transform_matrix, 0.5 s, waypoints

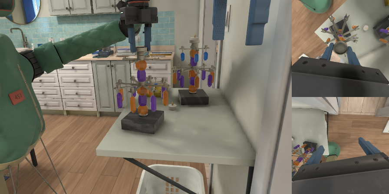R 731 -447 325, 0 0 -100, 0 -100 0, 110. L 598 -99 278, 0 0 -100, 91 42 0, 43. Base. Camera 552 -799 345, 8 94 -32, 99 -9 -4
right matrix: 1.000 0.001 -0.002 0.731 0.001 -1.000 0.002 -0.447 -0.002 -0.002 -1.000 0.325; gripper: 0.110
left matrix: -0.418 0.908 0.004 0.598 0.908 0.418 -0.003 -0.099 -0.004 0.003 -1.000 0.278; gripper: 0.043
base: 0.000 0.000 0.000

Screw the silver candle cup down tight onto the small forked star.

right matrix: 1.000 0.001 -0.001 0.731 0.001 -1.000 0.001 -0.447 -0.001 -0.001 -1.000 0.325
left matrix: -0.254 0.967 0.003 0.598 0.967 0.254 -0.002 -0.100 -0.003 0.002 -1.000 0.277; gripper: 0.058
